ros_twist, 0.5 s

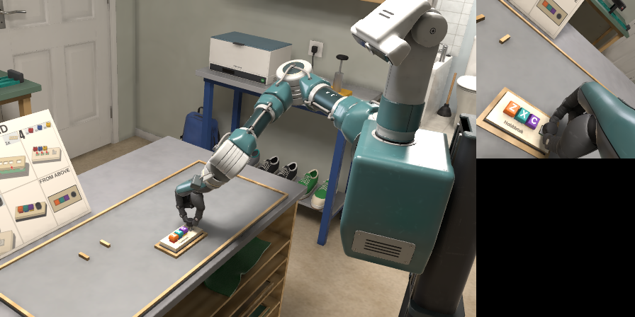R 493 -123 59, -4 1 -100, 97 -26 -4, 8, tips 15 28 124, 16 58 126, 6 45 63, -11 43 56, -22 42 51. Base. Camera 90 878 762, 25 -87 -43, -95 -31 8

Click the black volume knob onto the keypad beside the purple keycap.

twist: {linear: {x: -0.001, y: 0.000, z: -0.017}, angular: {x: 0.00, y: 0.00, z: 0.00}}
gripper: {position: 0.000}
thumb: {thumb_x: 0.000, thumb_y: 0.000, thumb_z: 0.000}
index: {index_x: 0.000, index_y: 0.000, index_z: 0.000}
middle: {middle_x: 0.000, middle_y: 0.000, middle_z: 0.000}
ring: {ring_x: 0.000, ring_y: 0.000, ring_z: 0.000}
little: {little_x: 0.000, little_y: 0.000, little_z: 0.000}
cmd_vel: {linear: {x: 0.000, y: 0.000}, angular: {z: 0.000}}
